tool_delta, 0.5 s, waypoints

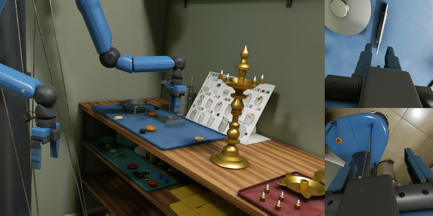R -361 466 1023, 0 100 0, -24 0 -97, 94. L 89 372 1521, 0 100 1, 57 0 -82, 28. Base. Camera 1308, 2 24 97, 100 -8 0

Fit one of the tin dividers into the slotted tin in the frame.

L517502557500499500500 B500500500
